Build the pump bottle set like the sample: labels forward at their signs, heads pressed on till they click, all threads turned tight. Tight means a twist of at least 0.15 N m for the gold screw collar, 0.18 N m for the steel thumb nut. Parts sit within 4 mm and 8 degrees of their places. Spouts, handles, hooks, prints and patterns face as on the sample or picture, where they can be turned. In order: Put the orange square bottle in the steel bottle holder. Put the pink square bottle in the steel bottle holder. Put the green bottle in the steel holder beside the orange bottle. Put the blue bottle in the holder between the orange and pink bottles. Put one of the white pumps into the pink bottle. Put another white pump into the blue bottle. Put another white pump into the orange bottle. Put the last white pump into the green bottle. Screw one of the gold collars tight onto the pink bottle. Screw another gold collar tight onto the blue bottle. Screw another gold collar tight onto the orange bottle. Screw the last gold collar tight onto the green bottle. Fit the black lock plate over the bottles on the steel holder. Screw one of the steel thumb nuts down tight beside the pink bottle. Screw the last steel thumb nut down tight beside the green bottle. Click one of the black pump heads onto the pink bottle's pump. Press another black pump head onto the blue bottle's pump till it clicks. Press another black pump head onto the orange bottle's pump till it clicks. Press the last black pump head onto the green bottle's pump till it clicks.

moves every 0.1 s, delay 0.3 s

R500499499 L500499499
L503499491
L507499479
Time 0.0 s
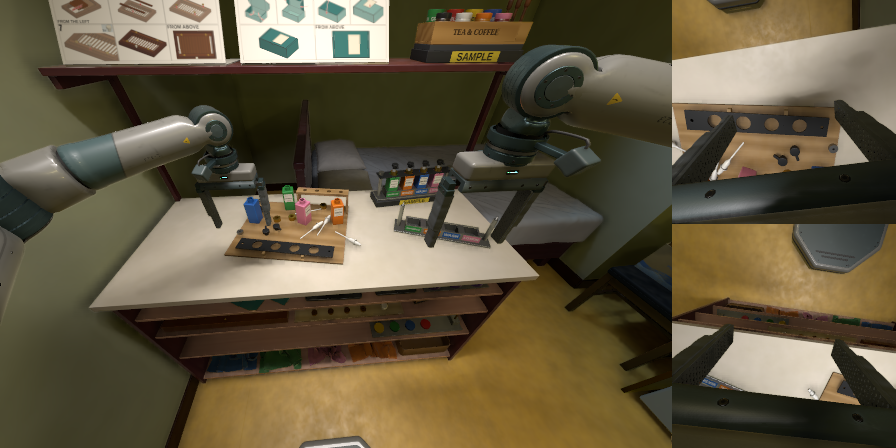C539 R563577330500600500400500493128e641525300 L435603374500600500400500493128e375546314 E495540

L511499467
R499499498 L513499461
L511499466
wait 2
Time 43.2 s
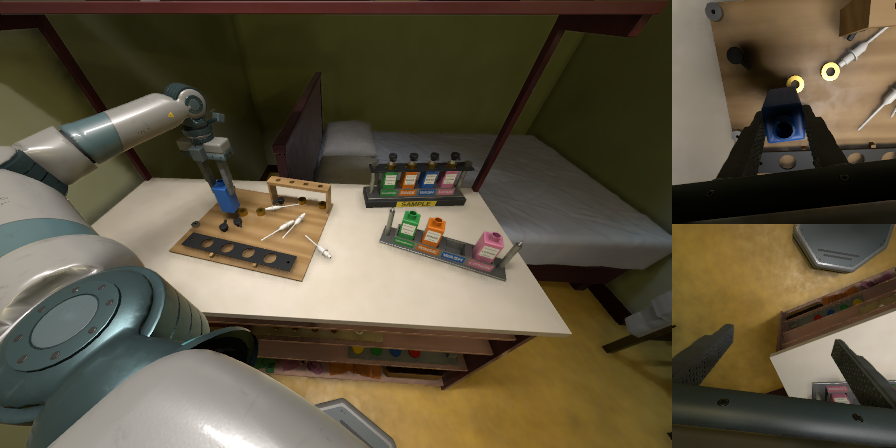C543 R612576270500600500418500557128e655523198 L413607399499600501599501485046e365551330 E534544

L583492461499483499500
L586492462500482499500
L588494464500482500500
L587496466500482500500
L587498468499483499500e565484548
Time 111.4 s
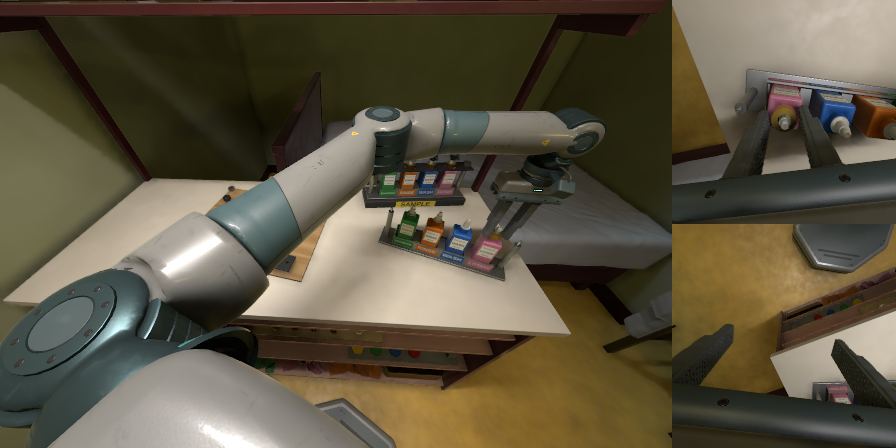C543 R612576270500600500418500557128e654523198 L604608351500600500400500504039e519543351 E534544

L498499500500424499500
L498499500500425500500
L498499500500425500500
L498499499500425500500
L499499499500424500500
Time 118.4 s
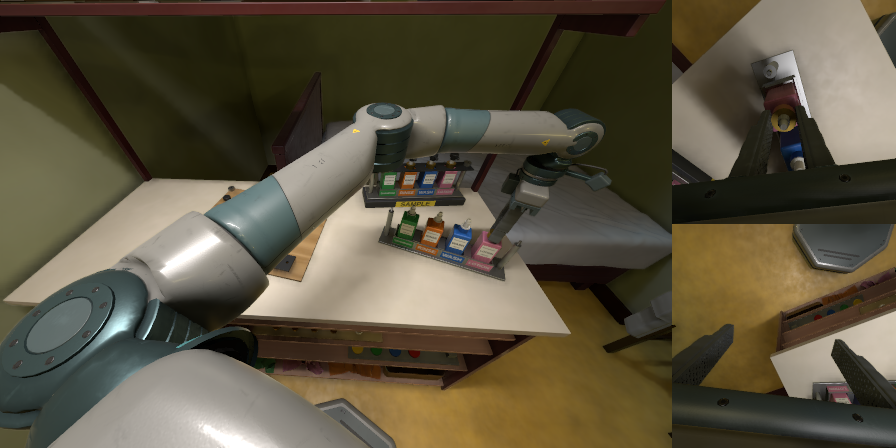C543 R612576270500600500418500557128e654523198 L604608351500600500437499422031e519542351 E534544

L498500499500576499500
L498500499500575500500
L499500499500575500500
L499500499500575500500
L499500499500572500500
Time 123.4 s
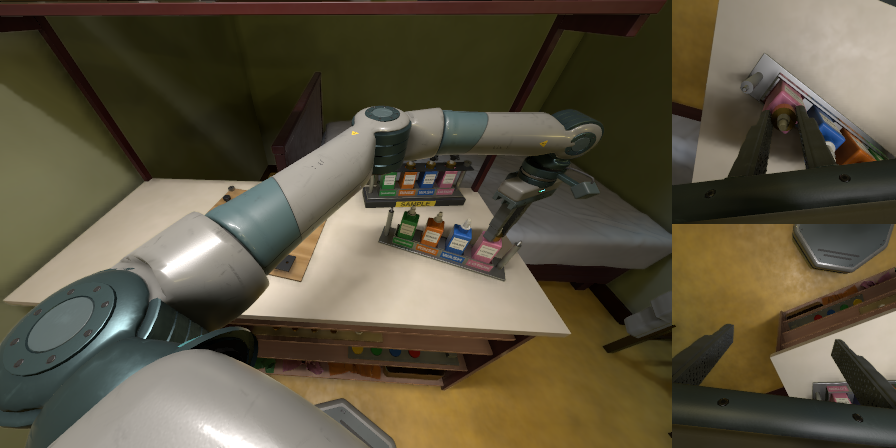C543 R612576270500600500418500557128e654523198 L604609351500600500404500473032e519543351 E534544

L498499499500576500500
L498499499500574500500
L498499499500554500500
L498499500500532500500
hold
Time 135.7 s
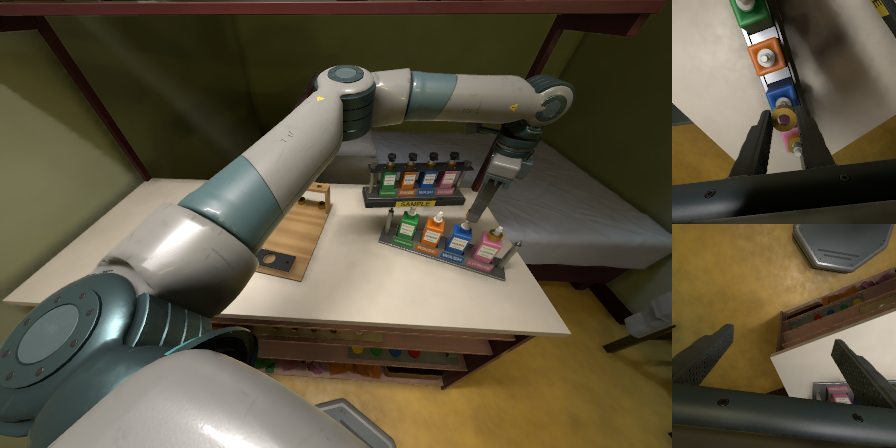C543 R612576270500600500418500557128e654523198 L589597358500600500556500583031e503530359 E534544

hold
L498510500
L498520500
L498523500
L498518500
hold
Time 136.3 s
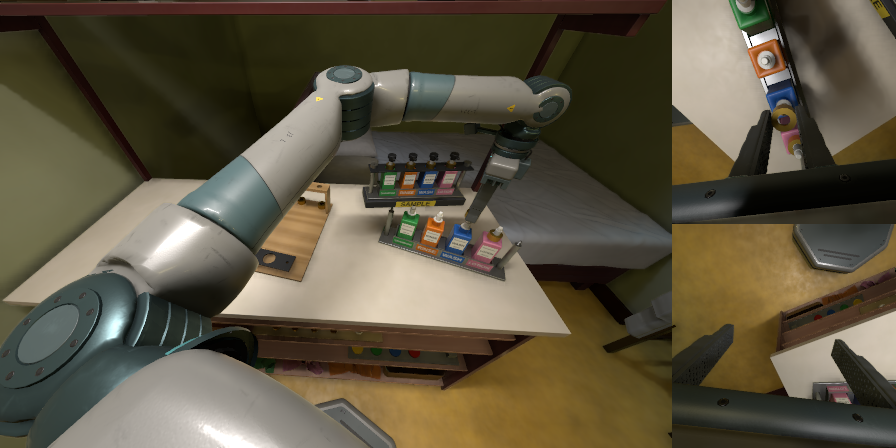C543 R612576270500600500418500557128e654523198 L588598358500600500556500583031e503530360 E534544

L498504500
hold
hold
L499500500
L499501500
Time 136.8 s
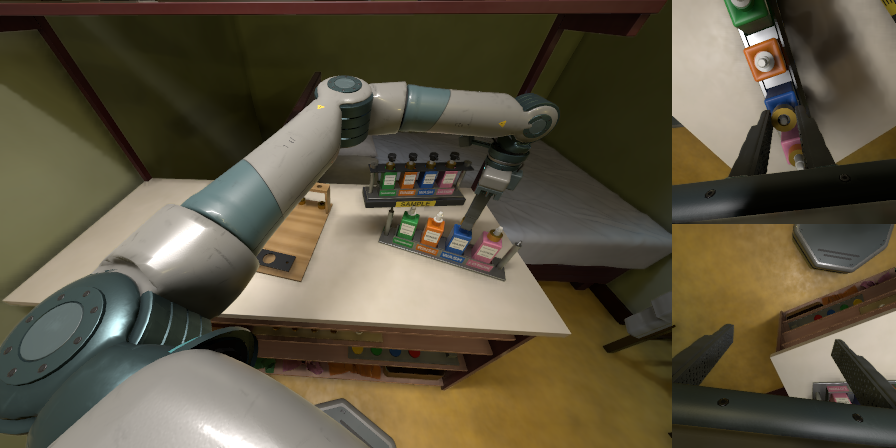C543 R612576270500600500418500557128e654523198 L588604358500600500556500583031e503534360 E534544

L499502499
L498503499
L498503499
L498502499
L498501499
L498501499
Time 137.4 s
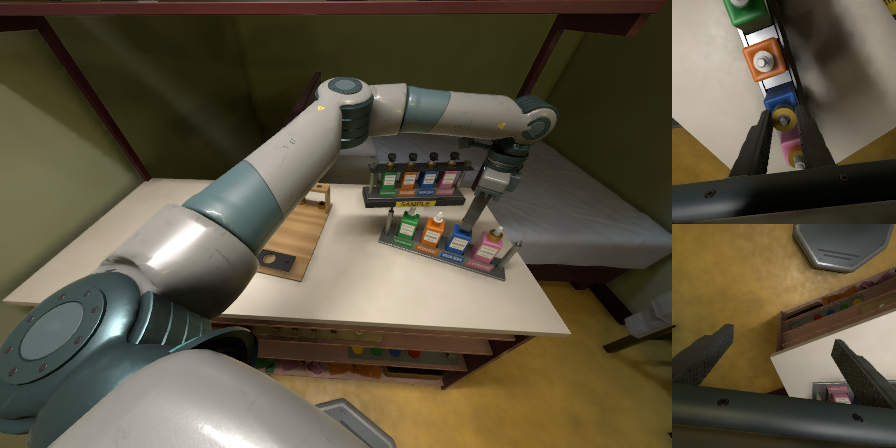C543 R612576270500600500418500557128e654523198 L588605358500600500556500583031e503534360 E534544

L498503500
L499504500
hold
hold
L498501499500523500500
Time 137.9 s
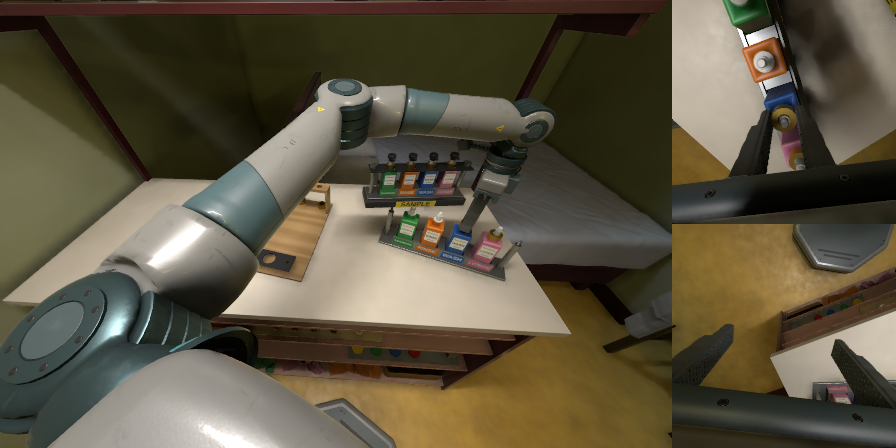C543 R612576270500600500418500557128e654523198 L588606358500600500556500583031e502535361 E534544

L498501500500546500500
L498501500500564500500
L499501500500572500500
L499501499500574500500
L499501499500575500500
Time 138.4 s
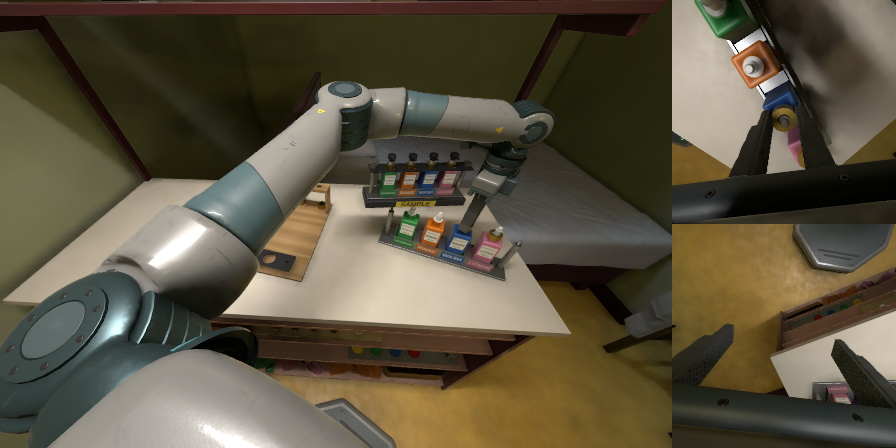C543 R612576270500600500418500557128e654523198 L588607358500600500577500564031e503536361 E534544

L499501499500575500500
L498501500500576500500
L498501500500576500500
L498501500500576500500e501504500
L498501500500575500500
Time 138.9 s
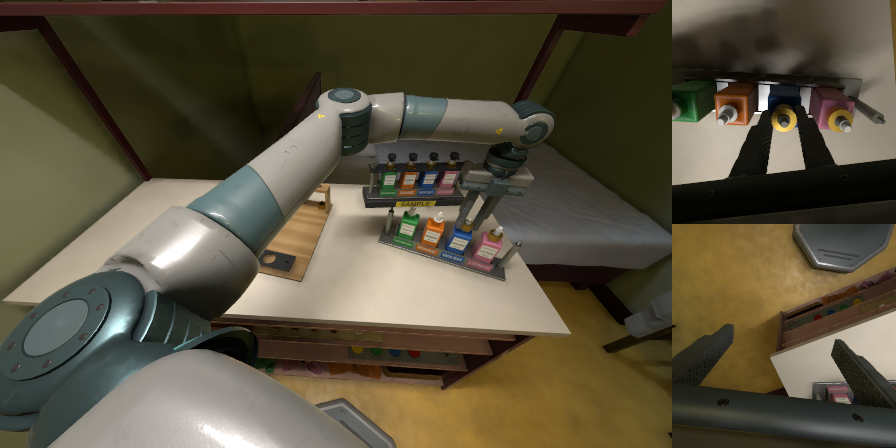C543 R612576270500600500418500557128e654523198 L588607358500600500595500469031e503538361 E534544

L499501500500575500500
L499501499500575500500
L499501499500576500500
L499501499500576500500
L499501499500576500500
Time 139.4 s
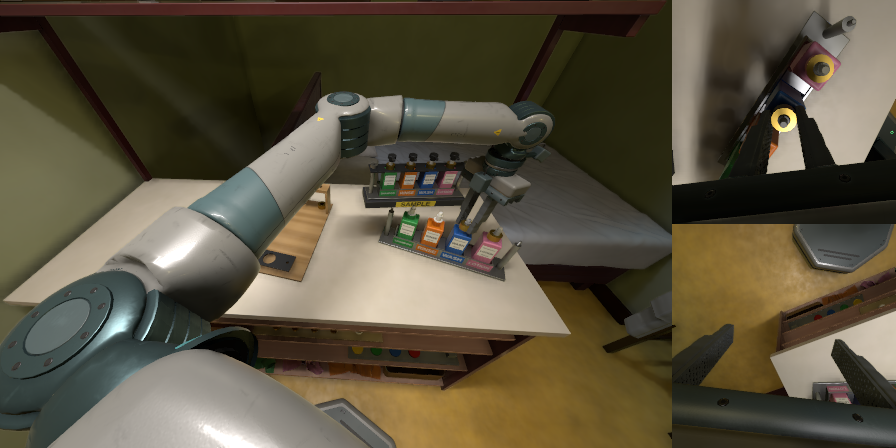C543 R612576270500600500418500557128e654523198 L588607358500600500522500402031e503540361 E534544

L498501499500576500500
L498501499500576500500
L498501499500575500500
L499501499500575500500
L499501500500575500500
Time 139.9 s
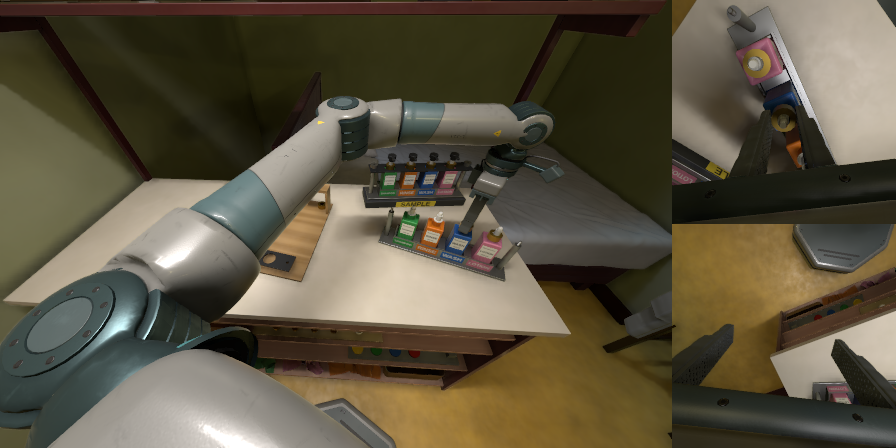C543 R612576270500600500418500557128e654523198 L588607358500600500427500432031e503542361 E534544

L499501500500576500500
L499501499500576500500
L499500499500576500500
L499500499500576500500
L499500499500572500500
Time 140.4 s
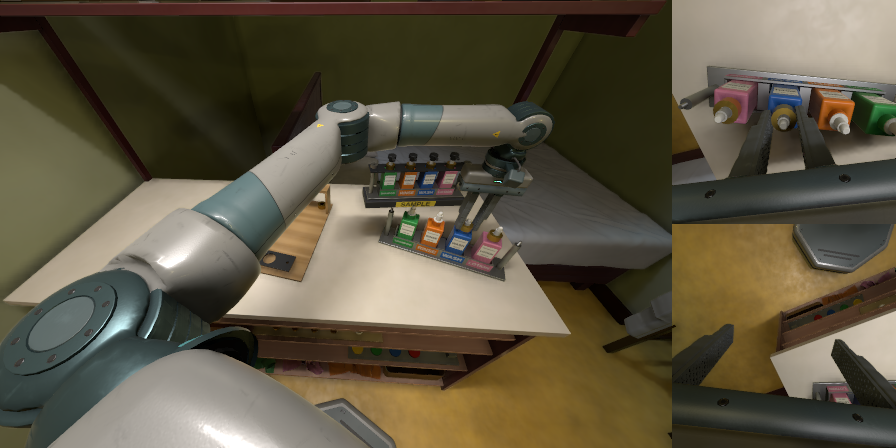C543 R612576270500600500418500557128e654523198 L588607358500600500404500528031e503544362 E534544

L498500499500552500500
L498500499500530500500
hold
hold
hold
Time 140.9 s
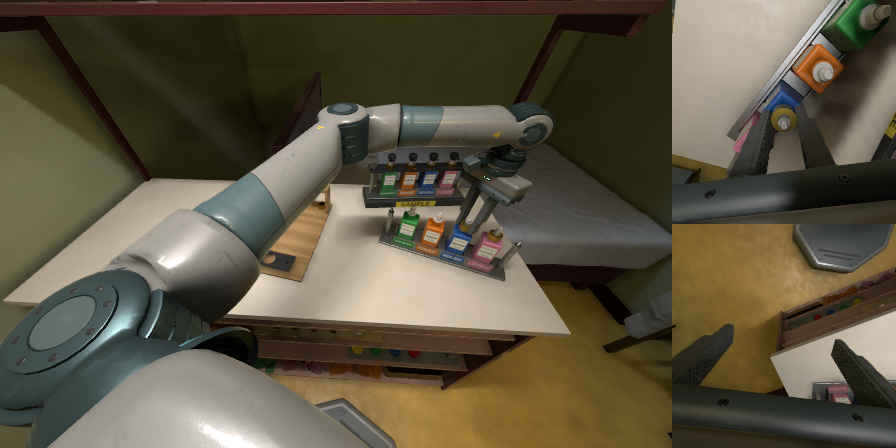C543 R612576270500600500418500557128e654523198 L588607358500600500464500593031e503545362 E534544

hold
hold
L499500500500477500510
L499500500500453500508
L499500500500435500500
L498499500500428499500
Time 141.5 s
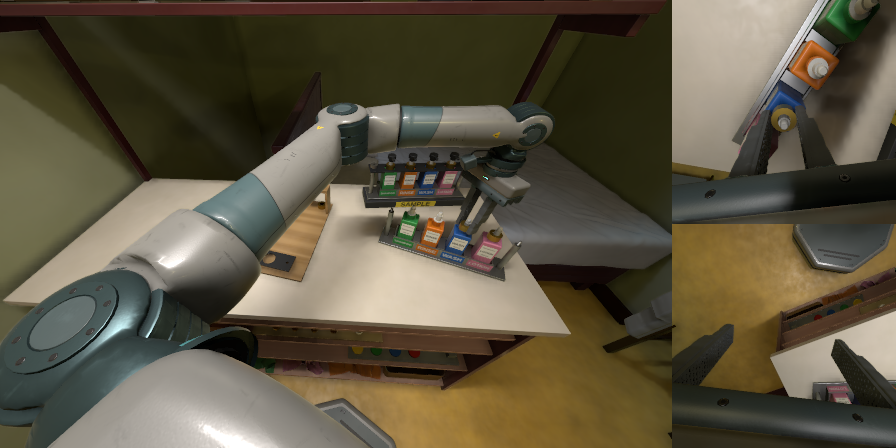C543 R612576270500600500418500557128e654523198 L588607358500600500470500595031e503545362 E534544

L498498500500426499500e502495499
L498498500500425499500
L499498499500425500500
L499498499500425500500
L499499499500425500500
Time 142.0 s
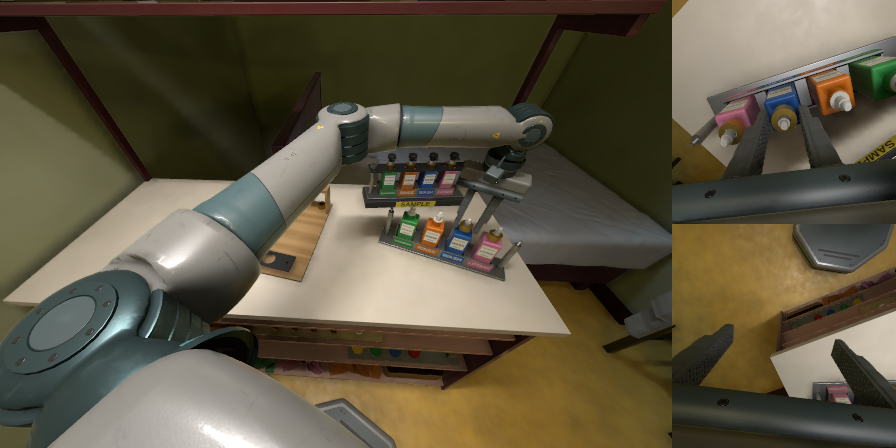C543 R612576270500600500418500557128e654523198 L588608358500600500411500546039e503544362 E534544

L498499500500425499500
L498499500500425499500
L498499500500425499500
L498499499500425500500
L499499499500425500500
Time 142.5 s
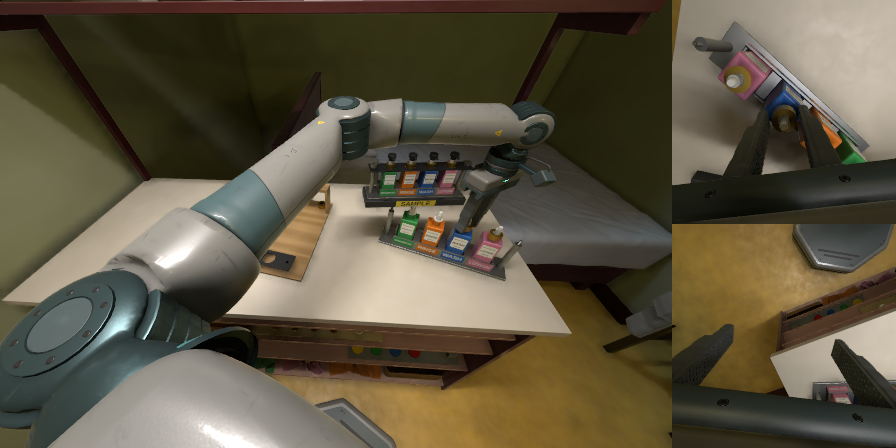C543 R612575270500600500418500557128e654523198 L588607358499600500415500447039e503542361 E534544

L499499499500425500500
L499499500500425500500
L498498500500425499500
L498498500501425499500
L498498500501425500500
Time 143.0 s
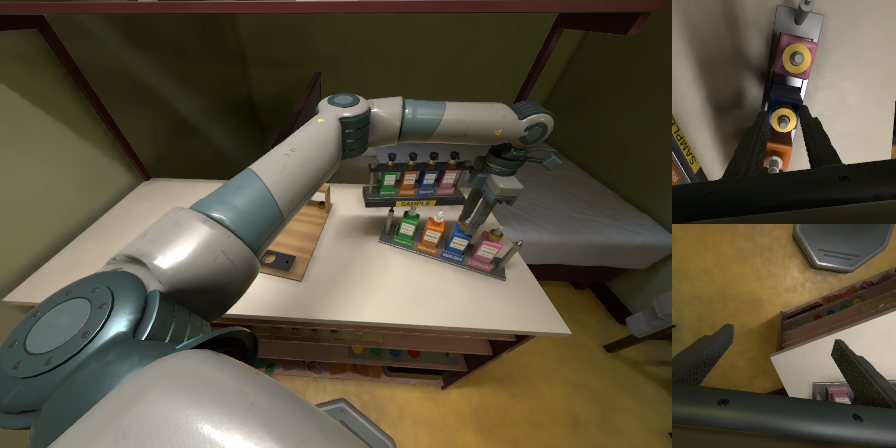C543 R612575270500600500418500557128e654523198 L588607358500600500502500400039e503541361 E534544

L499499500500432500500
L499499499500471500500
L499500499500516500481
L498499499500551500500
L498500500500567500500
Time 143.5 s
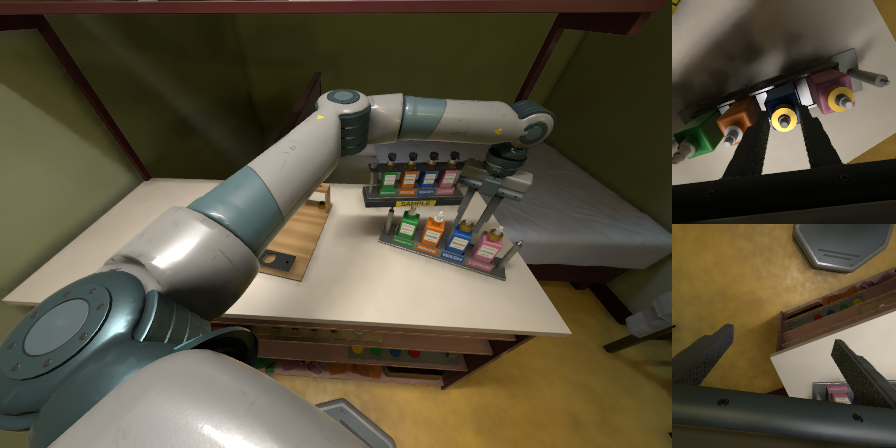C543 R612575270500600500418500557128e654523198 L588607358500600500587500450039e503539361 E534544

L498500500500573500500
L498500500500575500500
L498500500500575500500e504502499
L498500500500575500500
L498500500500575500500
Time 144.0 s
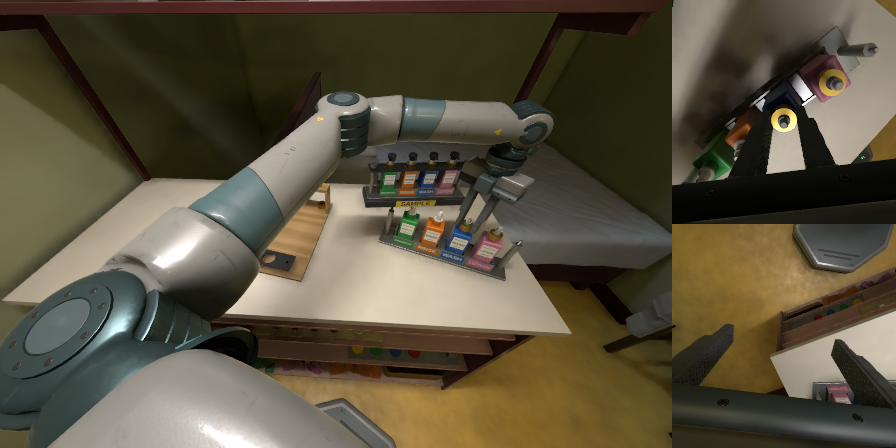C543 R612575270500600500418500557128e654523198 L588607358500600500550500414031e502540361 E534544

L498500500500576500500
L498500500500576500500
L498500500501576500500
L499500500501575500500
L499500500501575500500
